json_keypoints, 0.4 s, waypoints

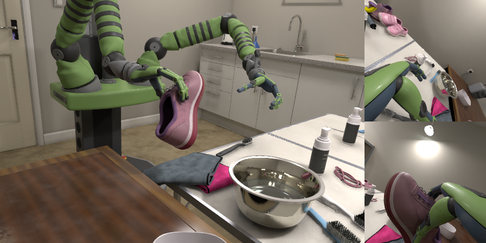R 752 -164 914, 65 24 -72, 74 4 67, 80, tips 15 -7 145, 23 89 143, 6 87 144. L 767 198 899, 29 -90 -34, -88 -39 27, 112, tips 15 22 143, 23 -104 144, 6 -105 143. Camera 1387 -665 1142, -72 61 -32, 63 78 6
{"right": {"points": [674.1, -192.8, 1001.0, 715.1, -166.1, 880.5, 788.7, -161.6, 948.0], "thumb": [14.8, -6.9, 144.8], "index": [22.8, 88.6, 143.2], "middle": [5.8, 87.3, 143.9]}, "left": {"points": [732.7, 305.2, 939.2, 709.3, 172.2, 916.6, 825.6, 223.2, 880.9], "thumb": [15.4, 22.4, 142.9], "index": [23.0, -104.4, 143.9], "middle": [6.1, -104.6, 143.4]}}

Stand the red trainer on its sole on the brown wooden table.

{"right": {"points": [653.7, -258.2, 995.2, 703.1, -273.2, 878.8, 765.2, -254.6, 933.9], "thumb": [17.1, 24.8, 148.7], "index": [21.2, 63.1, 140.1], "middle": [5.8, 74.4, 141.7]}, "left": {"points": [722.7, 311.5, 973.5, 696.5, 187.0, 922.9, 810.3, 245.6, 891.6], "thumb": [15.1, 23.1, 142.7], "index": [23.1, -104.8, 143.8], "middle": [6.4, -104.6, 143.5]}}
